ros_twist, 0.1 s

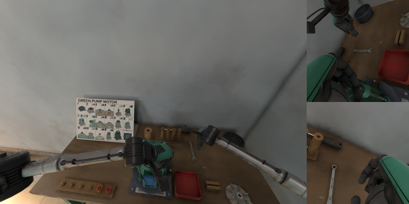R 509 -199 144, 0 0 -100, 94 -34 0, 12, tips 17 28 106, 17 66 108, 6 43 74, -10 40 66, -21 39 60. L 333 -5 215, 1 -1 -100, -71 71 -1, 0, tips 17 -36 106, 18 -57 108, 7 -44 76, -10 -41 68, -21 -40 61. Base. Camera 97 9 693, 82 9 -57, 11 -99 0

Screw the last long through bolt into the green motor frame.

right_twist: {linear: {x: 0.000, y: 0.000, z: 0.000}, angular: {x: 0.00, y: 0.00, z: 0.00}}
right_gripper: {position: 0.012}
right_thumb: {thumb_x: 0.000, thumb_y: 0.000, thumb_z: 0.000}
right_index: {index_x: 0.000, index_y: 0.000, index_z: 0.000}
right_middle: {middle_x: 0.000, middle_y: 0.000, middle_z: 0.000}
right_ring: {ring_x: 0.000, ring_y: 0.000, ring_z: 0.000}
right_little: {little_x: 0.000, little_y: 0.000, little_z: 0.000}
left_twist: {linear: {x: 0.000, y: 0.000, z: 0.000}, angular: {x: 0.00, y: 0.00, z: 0.00}}
left_gripper: {position: 0.000}
left_thumb: {thumb_x: -0.008, thumb_y: -0.013, thumb_z: 0.001}
left_index: {index_x: 0.000, index_y: 0.000, index_z: 0.000}
left_middle: {middle_x: 0.000, middle_y: 0.000, middle_z: 0.000}
left_ring: {ring_x: 0.000, ring_y: 0.000, ring_z: 0.000}
left_little: {little_x: 0.000, little_y: 0.000, little_z: 0.000}
cmd_vel: {linear: {x: 0.000, y: 0.000}, angular: {z: 0.00}}
